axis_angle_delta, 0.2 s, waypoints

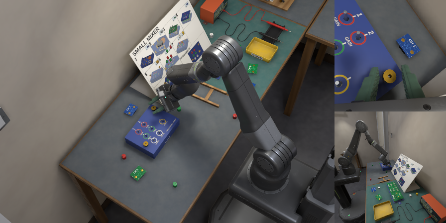R 618 -7 74, 57 39 -73, 80 -46 38, 34. Base. Camera -75 752 1652, 34 -41 -85, -83 -56 -6

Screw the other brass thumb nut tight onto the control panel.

position: 0.0 0.0 0.0; rotation: -0.55 -0.30 0.78 16.1
base: 0.0 0.0 0.0
